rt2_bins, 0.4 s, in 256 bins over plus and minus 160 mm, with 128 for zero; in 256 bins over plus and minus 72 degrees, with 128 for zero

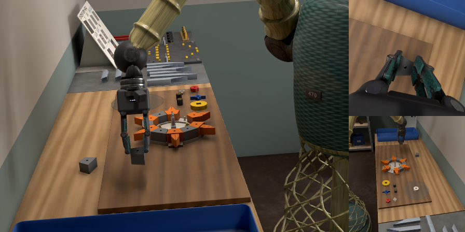R 797 -75 128, 22 31 -93, 83 -56 0, 34. Camera 1462 1033 704, -54 -76 -36, -80 60 -6

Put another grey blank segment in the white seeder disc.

0 127 124 129 128 128 127 200
